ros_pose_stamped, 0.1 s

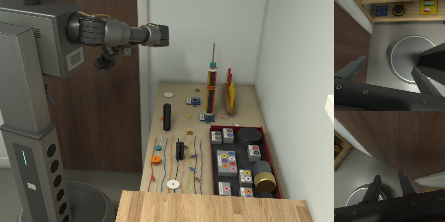R 473 -15 904, 29 52 -80, 87 -48 0, 40. L 132 106 807, 30 -34 -89, -95 -18 -25, 110. Base. Camera -1116 -1053 1814, 79 32 -53, 38 -93 1
right_pose: {position: {x: 0.4733, y: -0.0146, z: 0.9036}, orientation: {x: -0.818, y: -0.482, z: -0.270, w: 0.158}}
right_gripper: {position: 0.0399}
left_pose: {position: {x: 0.1325, y: 0.1057, z: 0.8075}, orientation: {x: 0.732, y: -0.639, z: 0.234, w: 0.031}}
left_gripper: {position: 0.1100}
base: {forward: 0.0000, left: 0.0000, turn_left: 0.000}

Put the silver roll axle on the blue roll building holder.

right_pose: {position: {x: 0.4751, y: -0.0153, z: 0.9025}, orientation: {x: -0.818, y: -0.482, z: -0.269, w: 0.159}}
left_pose: {position: {x: 0.1340, y: 0.1054, z: 0.8072}, orientation: {x: 0.732, y: -0.639, z: 0.233, w: 0.032}}
base: {forward: 0.0147, left: -0.0003, turn_left: -0.052}
